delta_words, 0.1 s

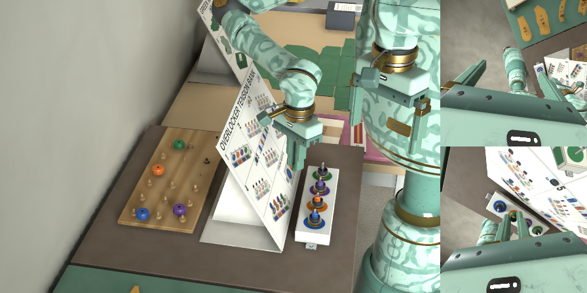R 165 906 1383, 0 100 0, -59 0 80, 15. L 264 612 1025, 0 100 0, -66 0 75, 110. Base. Camera 1080, 0 53 85, 100 1 0

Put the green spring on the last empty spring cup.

R right 33 down 23 away 56 cw 1 close 6 L right 0 B500500500
